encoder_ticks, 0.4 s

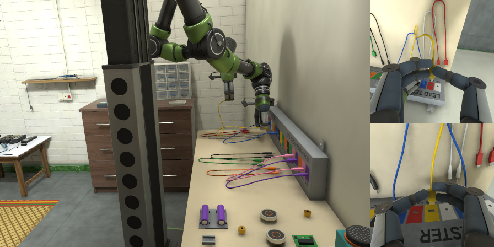R joints -54 24 50 -25 -100 -45, 385 134 857, -2 7 -100, -18 98 7, 8, tips 0 -15 128, 12 8 130, -12 12 130. L joints -14 -34 127 -32 -101 -72, 247 223 960, 7 -13 -99, -11 99 -13, 0, tips 0 9 125, 12 -7 129, -12 -9 130. Torso joints 801. Base. Camera 321 -1067 1225, -21 94 -27, 98 20 -5
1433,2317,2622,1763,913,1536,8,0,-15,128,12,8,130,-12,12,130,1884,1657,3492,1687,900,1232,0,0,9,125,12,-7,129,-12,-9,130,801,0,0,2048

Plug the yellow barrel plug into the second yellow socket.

1440,2322,2615,1759,918,1529,0,0,-11,126,12,5,128,-12,7,128,1881,1657,3493,1687,899,1234,0,0,-8,113,12,8,119,-12,9,119,801,0,0,2048
